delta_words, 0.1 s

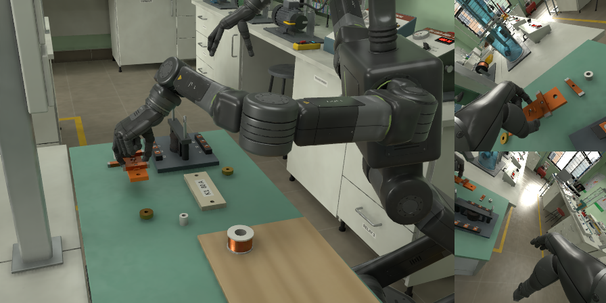R 20 337 1426, 0 100 0, -100 0 0, 96, tips 15 -12 123, 21 106 124, 4 106 125, -13 107 122, -28 104 102. L -206 492 999, -1 100 -1, 94 1 33, 21, tips 15 -22 124, 15 -71 125, 7 -45 63, -10 -43 56, -22 -42 51. Base. Camera 556, 1 42 91, 100 -2 0

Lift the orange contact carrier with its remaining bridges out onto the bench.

R right 0 tipaway 0 L left 8 down 36 near 16 tipaway 0 close 15t501482496i502518496m500500500r500500500l501500500 B500500500
